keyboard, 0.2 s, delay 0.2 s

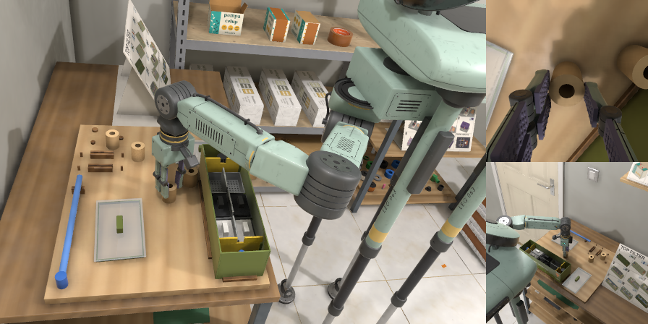R -68 703 732, 0 100 0, 76 0 65, 35. Base. Camera 779, 10 63 77, 99 -16 0

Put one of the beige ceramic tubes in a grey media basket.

> d4 r27 w2 q4 x35
